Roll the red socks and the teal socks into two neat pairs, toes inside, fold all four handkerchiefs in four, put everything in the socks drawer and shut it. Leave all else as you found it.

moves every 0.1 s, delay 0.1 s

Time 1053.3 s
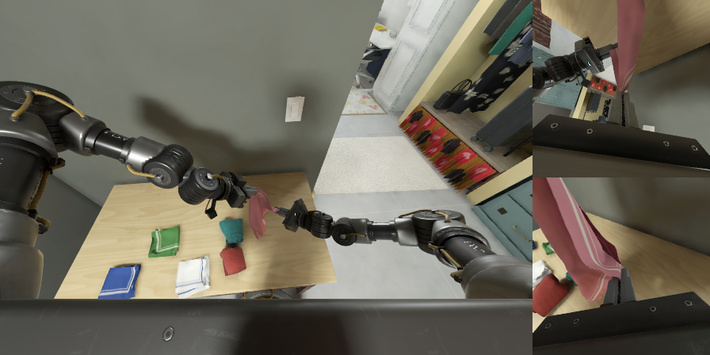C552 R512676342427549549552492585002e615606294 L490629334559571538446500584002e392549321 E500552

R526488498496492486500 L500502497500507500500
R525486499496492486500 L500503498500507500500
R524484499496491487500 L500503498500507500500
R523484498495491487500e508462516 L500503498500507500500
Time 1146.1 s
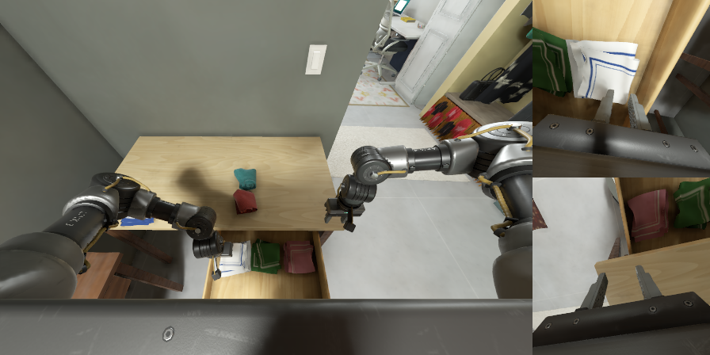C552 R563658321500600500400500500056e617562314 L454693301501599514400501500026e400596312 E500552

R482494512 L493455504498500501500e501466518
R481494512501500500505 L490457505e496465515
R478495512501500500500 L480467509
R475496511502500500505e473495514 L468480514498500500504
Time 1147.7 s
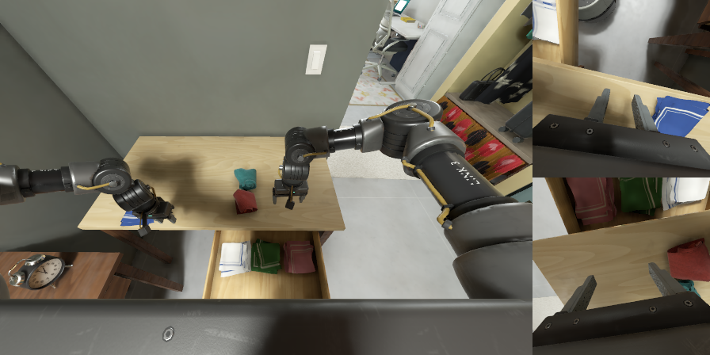C552 R517655340499600507400500491093e572561330 L398665325501600507400501500039e357562289 E500552

R465502510502495500500 L457501515
R464502510502495500505 L457501516
R464502511501495500500 L456501516500499500500
R465502511501495500504 L457500516
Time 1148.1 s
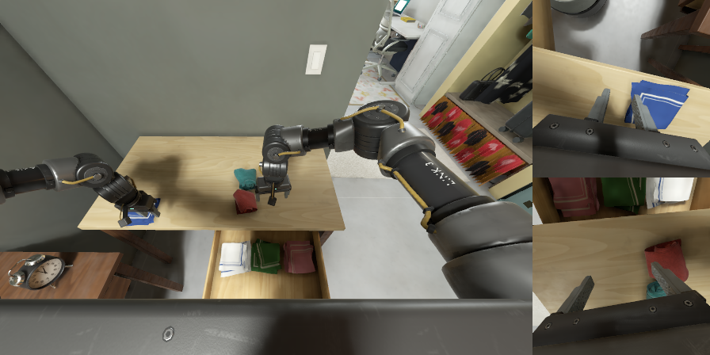C552 R502656345499600508401500484102e557562330 L380666332500600506400500500039e353561285 E500552

R465502510502494501500 L457500516499500500500
R465502510502495501500 L457502515
R467506509501497500500 L458507514499500499500
R469509507500499500503 L460512513499500497500
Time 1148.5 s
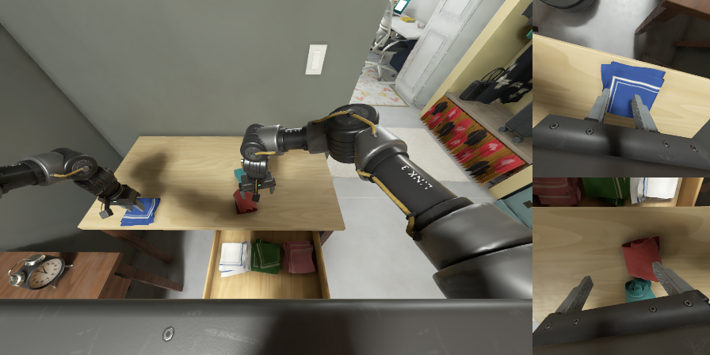C552 R487657349498600510403500478106e542563327 L361667338501600505400501500039e354562285 E500552

R470511506 L460514512499500496500
R473511506 L463513511500500497500
R483507504 L476508506500500499500
L491502502500500500500
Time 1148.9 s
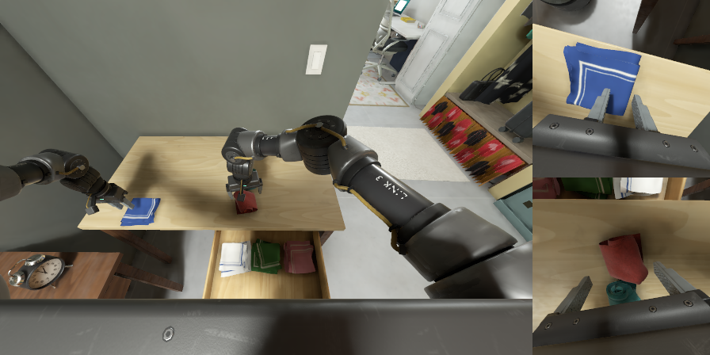C552 R477661351498600509403500478109e529567322 L347673342506600503400506500039e359567290 E500552

hold
hold
hold
hold
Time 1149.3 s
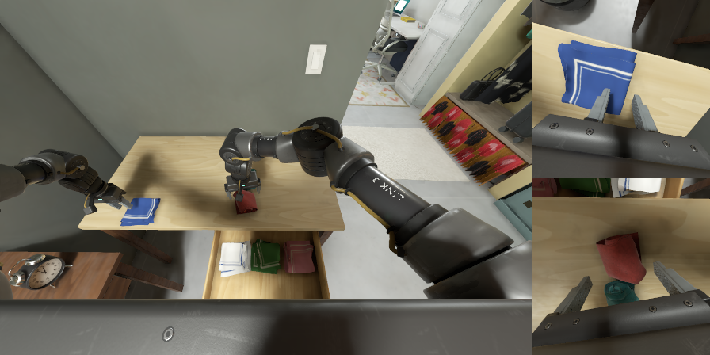C552 R476661352498600510403500478109e528567322 L347672343506600504400506500039e358567291 E500552

hold
R500500500 L500501500
R500500499
hold
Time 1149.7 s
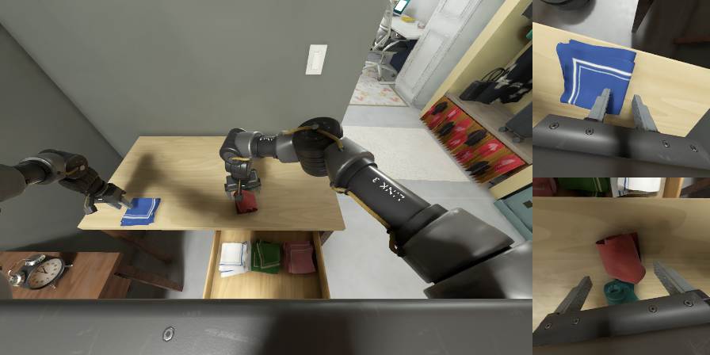C552 R476661352498599510403500478109e528567322 L347673343506600504400506500039e359567291 E500552

hold
R500500500
hold
R501504500 L500507499
R501511500501498500500 L501519497
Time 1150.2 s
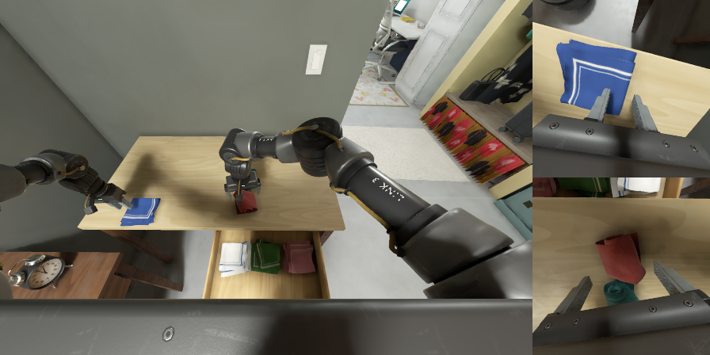C552 R476661352498599510403500478109e528567322 L347673343506600504400506500039e359568291 E500552

R501516499 L502524497
R500518499500498500500 L501519499
R500518500500498500500 L500510500
R501519500
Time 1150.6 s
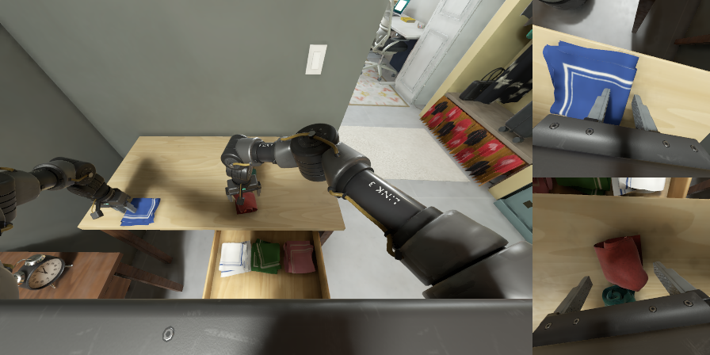C552 R476668351497599510403500475109e527572320 L347681342506600503400506500039e361573292 E500552

R501520500 L501503499500500500494
R499521500 L502503499
R499518501 L504503499500500499487
R500513500 L506503500
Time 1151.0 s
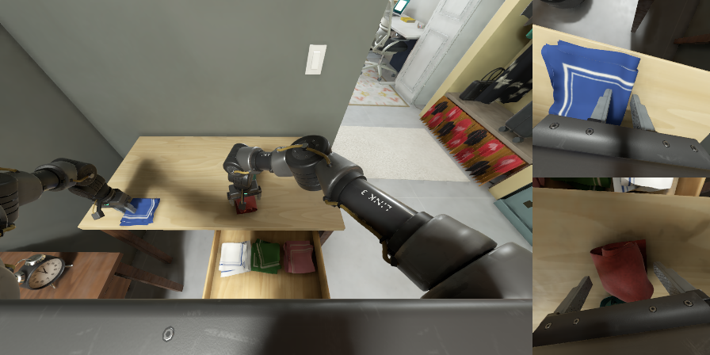C552 R476675351497599510403500474109e525577318 L347681342505600504400505500034e361573293 E500552

R501508500 L507503500500500499490
R500507500 L508503500499500499490
R500505501 L505503499499500500494
L505503499
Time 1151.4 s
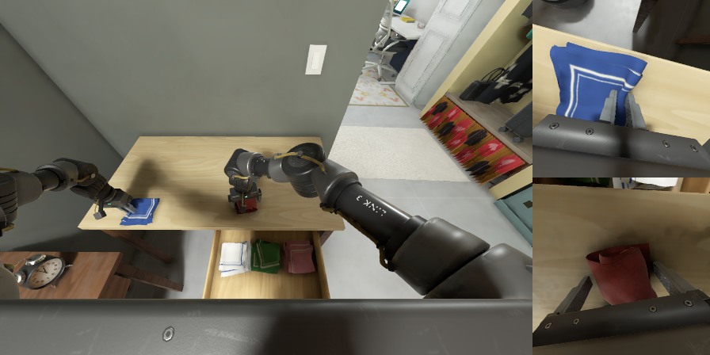C552 R476680351497599510403500474109e523580316 L349681342506600503400506500012e361573293 E500552

L504503499500500500494
R499500500 L505503499500500500494
L504503500500500500495
L502503500500500500495
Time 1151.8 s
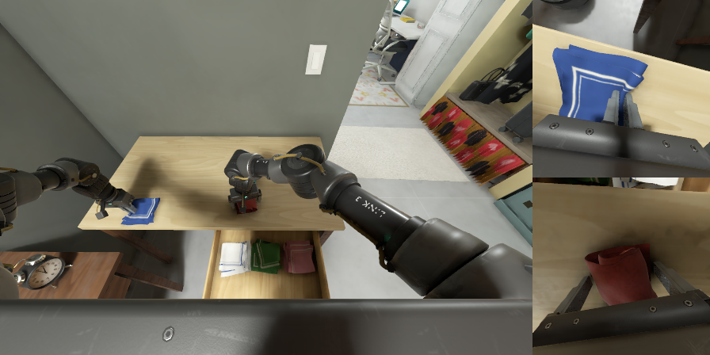C552 R476680352497599510403500474109e523580316 L351681342506600503400506500009e361573292 E500552

hold
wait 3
R500501500500500500497
R500502500
R500502500500500500497
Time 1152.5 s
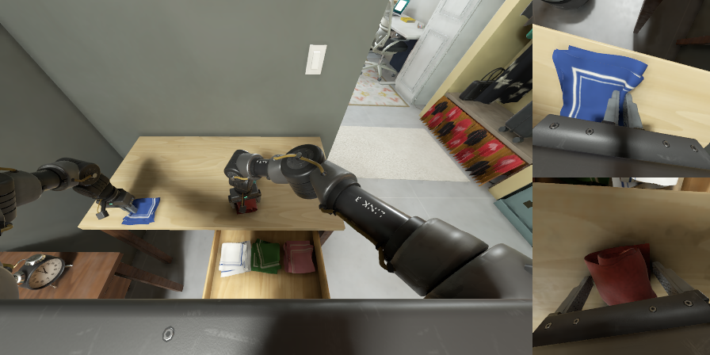C552 R476681351497599510403500474106e523581316 L351681342506600504400506500009e361573292 E500552

hold
R500500500500500500497
hold
R500500501500500500497
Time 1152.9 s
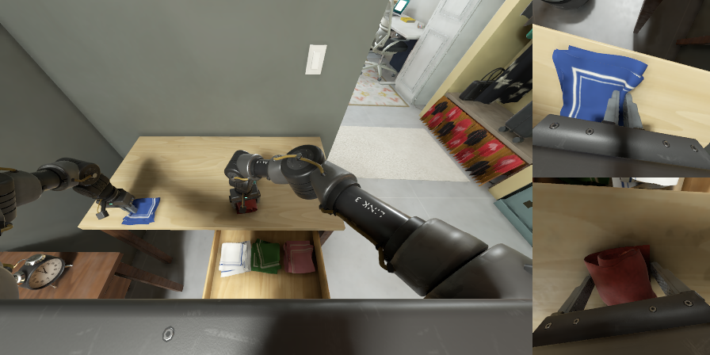C552 R476681351497599511403500474100e523581316 L351681342506600504400506500009e361573292 E500552

hold
R500501500499500500497
hold
R499500500500500500497
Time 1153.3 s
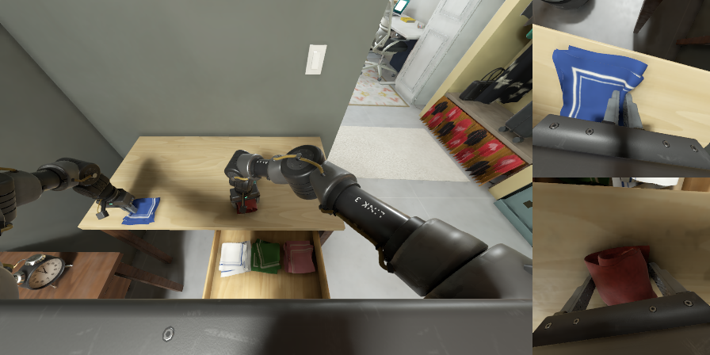C552 R477681351497599510403500474094e523581316 L351681342506600504400506500009e361573292 E500552

R499500501
R500500501500500500497
hold
R500500500500500500497
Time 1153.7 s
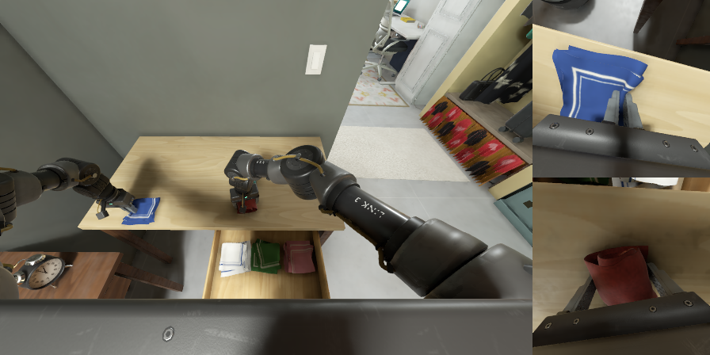C552 R476681351497599510403500474088e523581316 L351681342506600504400506500009e361573292 E500552

hold
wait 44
R500501501500500500497
R500501501500500500509
R500500500500500500497
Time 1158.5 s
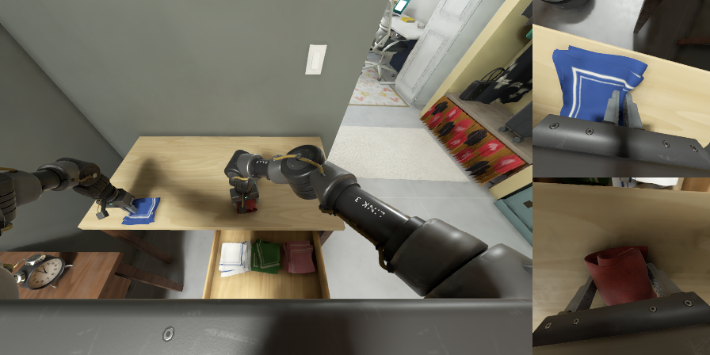C552 R476681352497599510403500474082e523581316 L351681342506600504400506500009e361573292 E500552

hold
hold
R500501500500500500497
hold
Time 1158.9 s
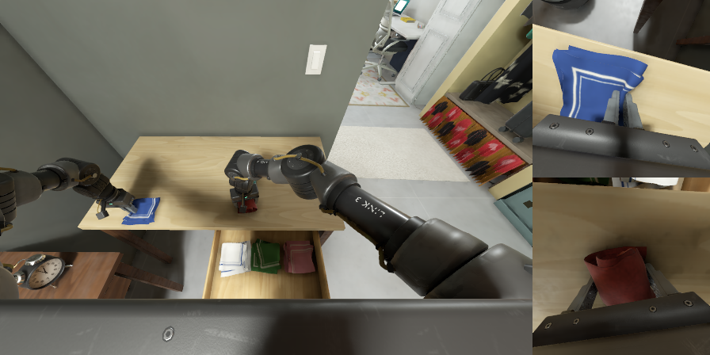C552 R476681351497599510403500474076e523581316 L351681342506600504400506500009e361573292 E500552

R500500500500500500497
R500500501
hold
hold
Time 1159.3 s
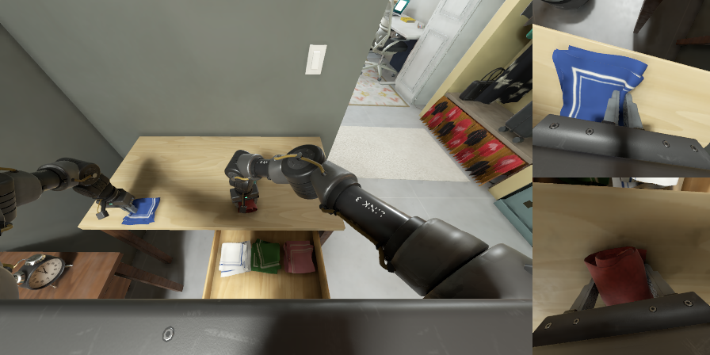C552 R477681352497599510403500474073e523581316 L351681342506600504400506500009e361573292 E500552

hold
R499500500500500500497
R499500500500500500509
R500500500500500500497
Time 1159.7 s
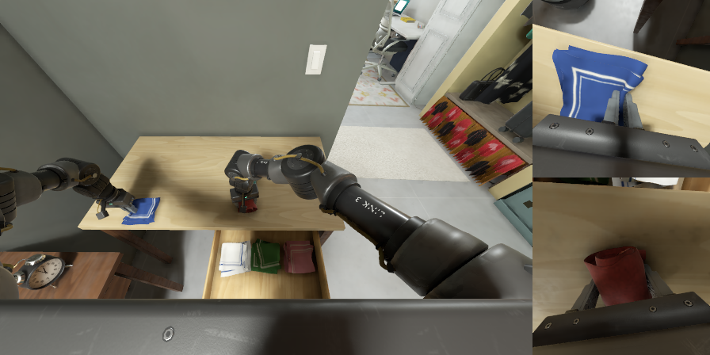C552 R476681351497599510403500474070e523581316 L351681342506600504400506500009e361573292 E500552

hold
hold
R500501501500500500497
hold
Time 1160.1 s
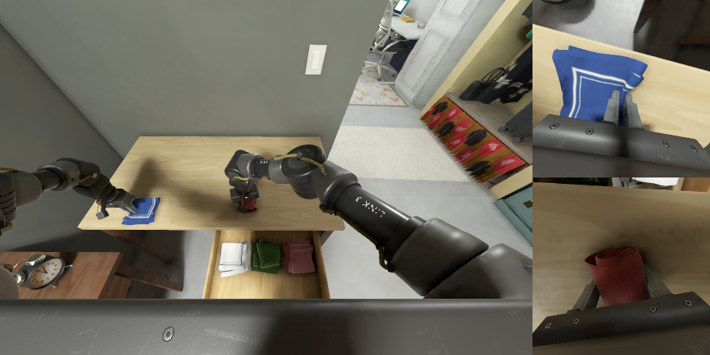C552 R477681352497599510403500474064e523581316 L351681342506600504400506500009e361573292 E500552

hold
R499500500
R499500500500500500497
R500500500500500500496
hold
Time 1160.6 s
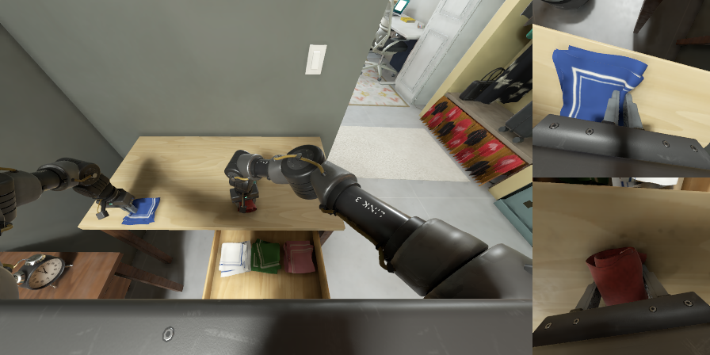C552 R476681351497599511403500474061e523581316 L351681342506600504400506500009e361573292 E500552

R500500501499500500497
hold
hold
R500501500
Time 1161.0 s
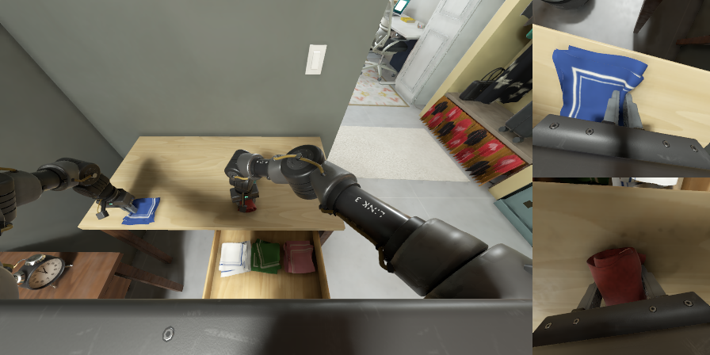C552 R476681352497599510403499474057e523581316 L351681342506600504400506500009e361573292 E500552

R500501500500500500497
R500501500500500500509
R500500500500500500497
hold
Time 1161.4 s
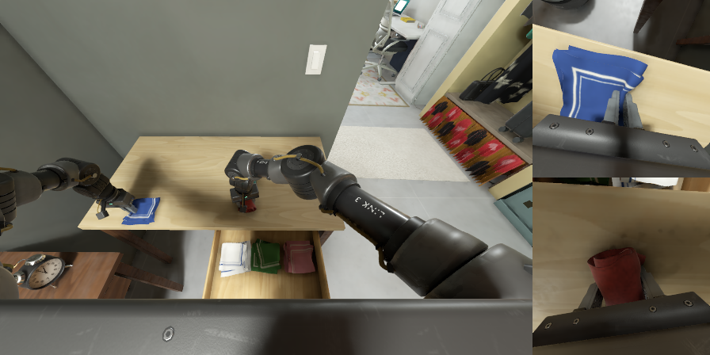C552 R476681351497599510403500474054e523581316 L351681342506600504400506500009e361573292 E500552

hold
R499501501500500500497
hold
R500500500
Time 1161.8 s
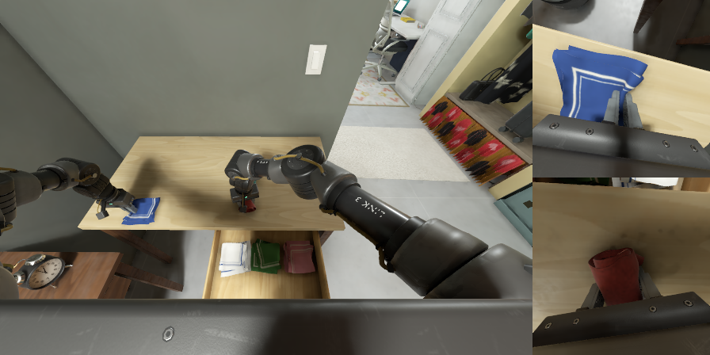C552 R476681352497599510403499474049e523581316 L351681342506600504400506500009e361573292 E500552

R500500500
R500501500500500500497
R500501500500500500496
hold
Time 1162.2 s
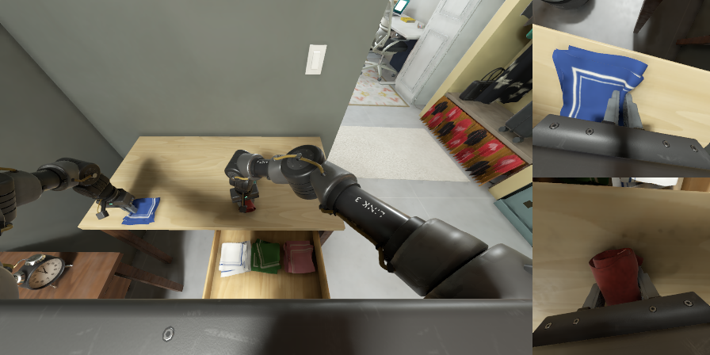C552 R476681351497599510403499474045e523581316 L351681342506600503400506500009e361573292 E500552

R500500501500500500497
hold
hold
hold
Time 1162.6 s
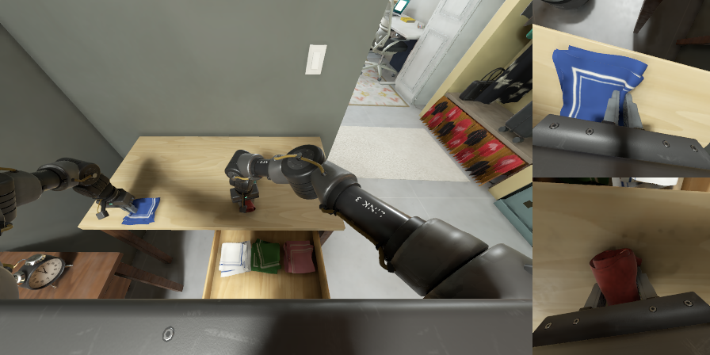C552 R476681352497599510403499474042e523581316 L351681342506600504400506500009e361573292 E500552

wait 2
R500501500500500499503
hold
R499500500500500500500
R499500500500500500497
hold
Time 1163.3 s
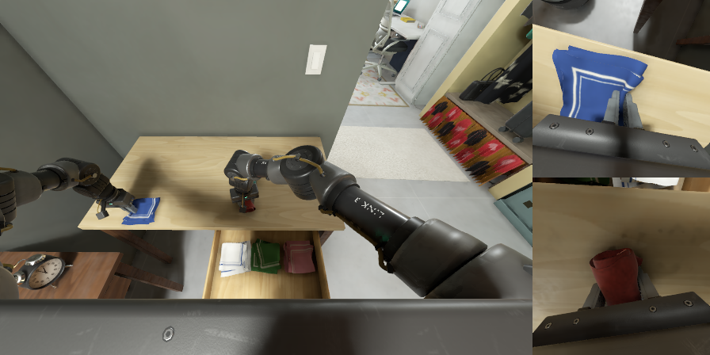C552 R476681351497599510403500474045e523581316 L351681342506600504400506500009e361573292 E500552

R500501500
hold
hold
hold
R500500501500500500497
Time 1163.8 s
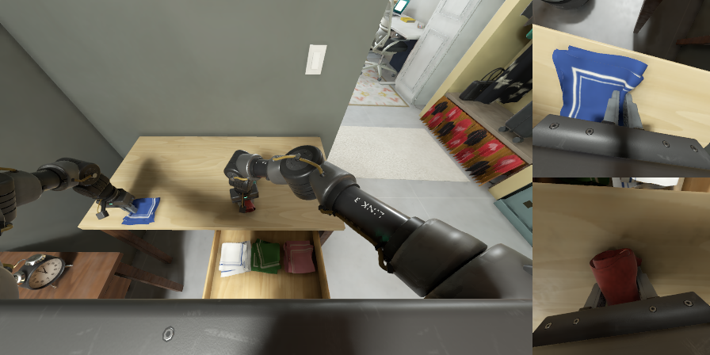C552 R476681351498599510403500474043e522581316 L351681342506600504400506500009e361573292 E500552

R500500501500500500509
R500500500500500500497
hold
hold
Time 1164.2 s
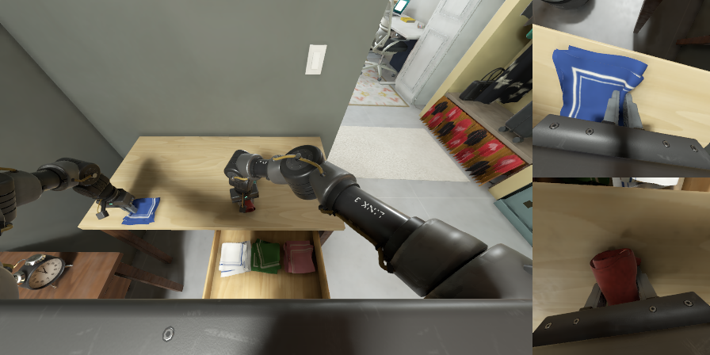C552 R476681351498599510403500474040e523581316 L351681342506600504400506500009e361573292 E500552

R499501501500500500497
hold
R500500500500500500497
R500500500
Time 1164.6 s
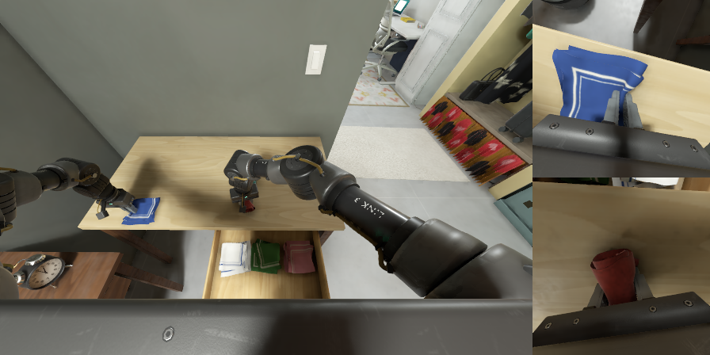C552 R476681351497599510403500474033e523581316 L351681342506600504400506500009e361573292 E500552

hold
hold
R500500500
R500499500
R500498501
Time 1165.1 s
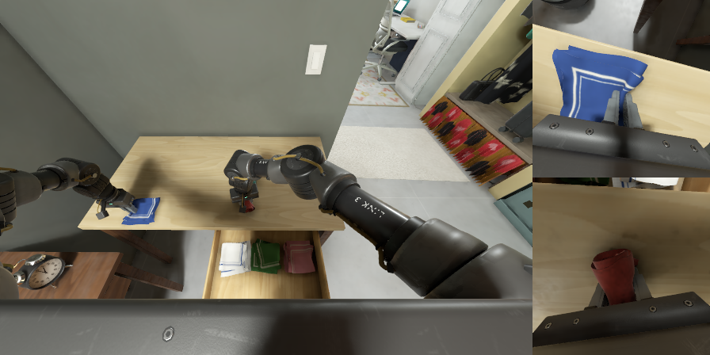C552 R476680351498599510403500474033e523581316 L351681342506600504400506500009e361573292 E500552

R500497501
R500494500
R500491499
R500489498
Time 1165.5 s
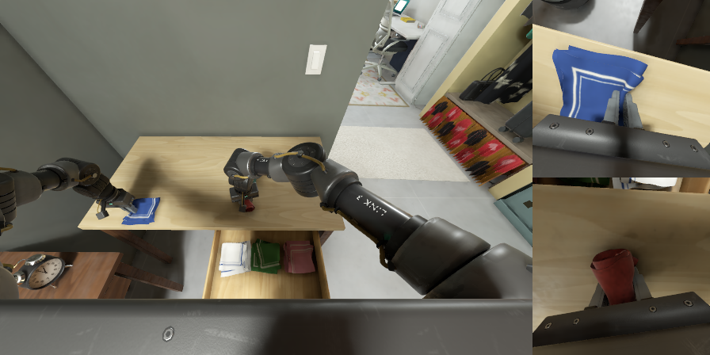C552 R476678351497599510403500474032e524579318 L351681342506600503400506500009e361573292 E500552

R500488498
R500489498e504488505
R500490499
R500494499
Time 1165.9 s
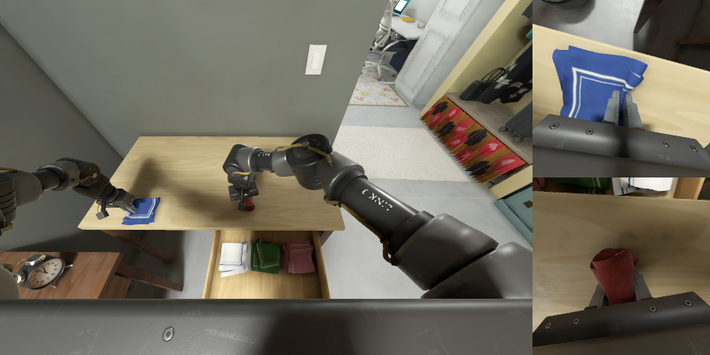C552 R476673350497599511403500474032e526574320 L351681342506600503400506500009e361573292 E500552

R499497500
hold
hold
hold
R505497493500501500497
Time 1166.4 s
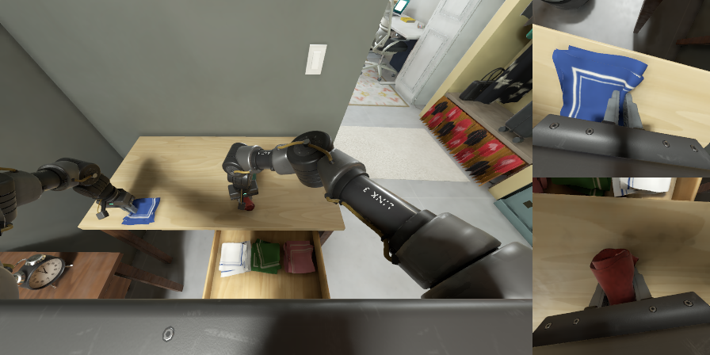C552 R476673350498599510403500474032e526574320 L351681342506600503400506500009e361573292 E500552

R509493486500503500509
R512491483500503500497
R512492481499503500500
R515495478499503500500
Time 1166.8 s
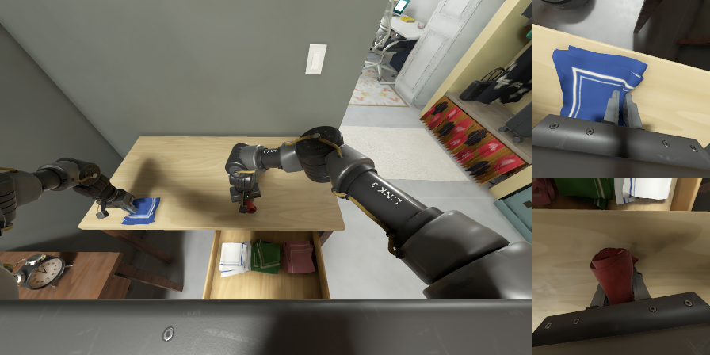C552 R479670345498599511403500477029e532572323 L351681342506600503400506500009e361573292 E500552

R519498475499503500497
R522500472499503500496
R522501472499503500500
R521501472499503500500
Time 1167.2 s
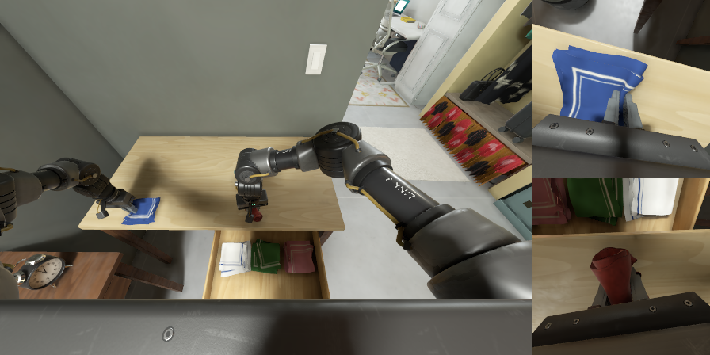C552 R488669333498599510402500482026e545573326 L351681342506600503400506500009e361573292 E500552

R521501472499503499500
R521501472499503499500
R521501471499503500500
R521500472499503500500e513499502
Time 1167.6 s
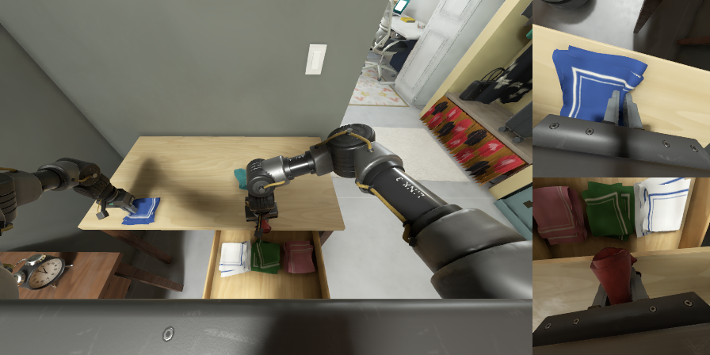C552 R497669322498600510401500487026e553575327 L351681342506600504400506500009e361573292 E500552

R521501473499503499500e506491503
R520505474499502499500e506496502
R520510475499502500500e508506499
R520512476499503500500e510512498
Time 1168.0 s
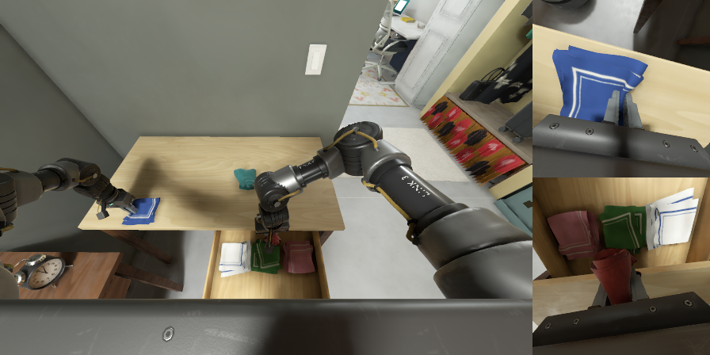C552 R506670310499600509400500490026e556574328 L351681342506600504400506500009e361573293 E500552

R520512477
R520512477499502500500
R519512477499502499500
R519512477499503499500
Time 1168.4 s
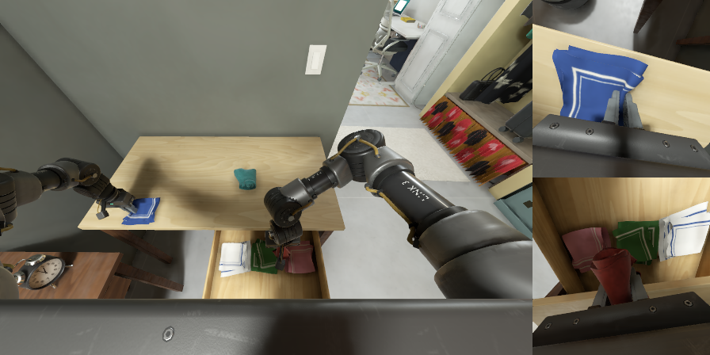C552 R514675300499600508400499494025e560580326 L351681342506600503400506500009e361573292 E500552

R520512477
R520512476500502500500
R520512476500503500500
R520512477499503500500
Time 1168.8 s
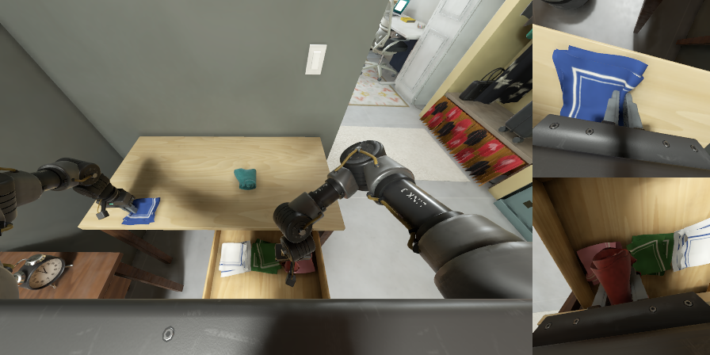C552 R522680290500600508400500497025e563588324 L351681342506600503400506500009e361573292 E500552

R518512477499502500500
R514514478
R509516480
R507516481e504523487
